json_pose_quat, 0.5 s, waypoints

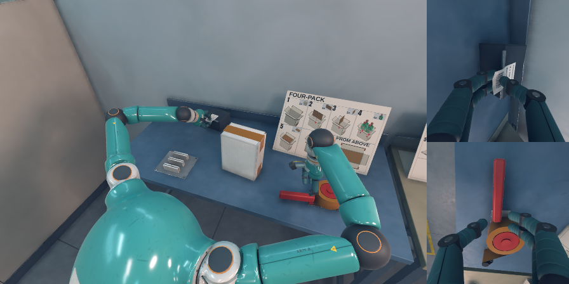R 545 -282 947, 7 -6 -100, 82 58 2, 36, tips 0 -27 146, 12 26 147, -12 26 147. L 668 339 929, 78 8 -62, 61 5 79, 2, tips 0 11 146, 12 -8 147, -12 -8 147. Base. Camera -61 -374 1624, 56 53 -64, 65 -76 -5
{"right": {"position": [0.545, -0.282, 0.947], "rotation": [0.044, 0.460, 0.887, -0.009], "gripper": 0.036, "thumb": [0.000, -0.027, 0.146], "index": [0.012, 0.026, 0.147], "middle": [-0.012, 0.026, 0.147]}, "left": {"position": [0.668, 0.339, 0.929], "rotation": [0.291, 0.605, 0.665, 0.327], "gripper": 0.002, "thumb": [0.000, 0.011, 0.146], "index": [0.012, -0.008, 0.147], "middle": [-0.012, -0.008, 0.147]}, "base": [0.000, 0.000, 0.000]}

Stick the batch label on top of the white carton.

{"right": {"rotation": [0.045, 0.460, 0.887, -0.009], "thumb": [0.000, -0.027, 0.145], "middle": [-0.012, 0.025, 0.146]}, "left": {"position": [0.665, 0.338, 0.930], "gripper": 0.000, "thumb": [0.000, -0.012, 0.133], "index": [0.012, 0.009, 0.139], "middle": [-0.012, 0.008, 0.139]}}
